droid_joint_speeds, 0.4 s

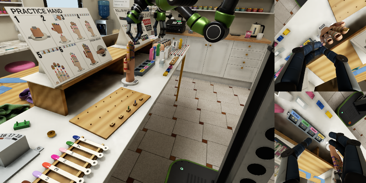R joints 17 5 119 -15 -87 -160, 493 -378 271, 0 0 -100, -75 66 0, 45, tips 0 -31 146, 12 31 147, -12 31 147. L joints -45 49 46 -40 -100 -95, 578 -178 261, -7 5 -100, 67 74 -1, 0, tips 0 4 145, 12 -5 146, -12 -4 146. Torso joints 814. Base. Camera 171 727 433, 34 -82 -46, -92 -40 4

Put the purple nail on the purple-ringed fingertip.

[0.00, 0.00, 0.00, 0.00, 0.00, 0.00, 0.64, 0.000, 0.000, 0.000, 0.000, 0.000, 0.000, 0.000, 0.000, 0.000, -0.01, -0.05, 0.03, -0.04, 0.07, 0.04, 1.00, 0.000, 0.000, 0.000, 0.000, 0.000, 0.000, 0.000, 0.000, 0.000, 0.000, 0.000, 0.000, 0.000]
